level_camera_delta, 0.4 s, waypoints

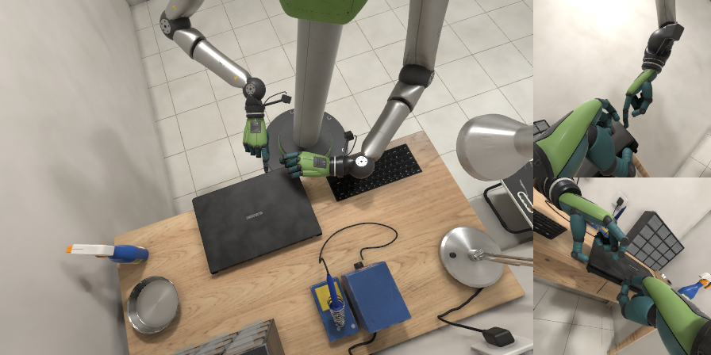R -76 865 383, 0 94 -34, 0 -34 -94, 0, tips 33 79 94, 29 110 121, 6 40 64, -10 38 59, -22 37 55. L 12 832 331, -68 73 6, 73 68 -6, 34, tips 16 -13 109, 15 -80 111, 6 -44 74, -10 -40 66, -22 -39 60. Camera 867, -7 94 33, 100 7 0

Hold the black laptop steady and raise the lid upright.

R500502500501500500500t500499501i500498501m500500500r500500500l500500500 L499497499500500500499t499499500i500500500m500500500r500500500l500500500
